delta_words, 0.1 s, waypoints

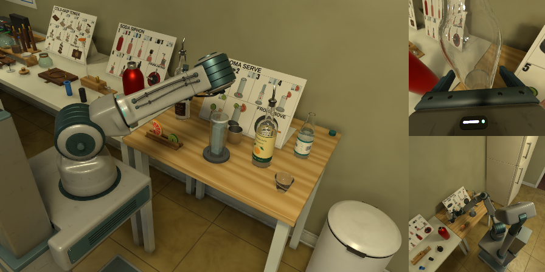R -73 637 1269, -11 47 88, 99 1 12, 105. Base. Camera 774, 3 57 82, 100 -4 0

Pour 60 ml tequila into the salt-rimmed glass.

R down 1 tipaway 0 B500500500
